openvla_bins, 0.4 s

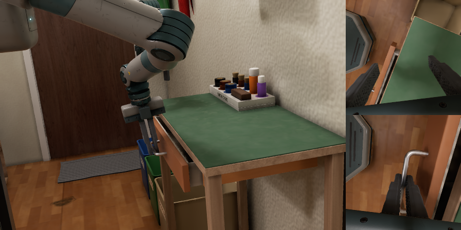R -63 114 1338, 21 93 30, 95 -27 16, 10. L -64 -132 1554, 9 96 27, 73 -25 63, 100. Base. Camera 1176, -9 -96 -27

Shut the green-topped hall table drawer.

135 127 130 128 128 128 0 128 128 128 128 128 128 199 128 128 128
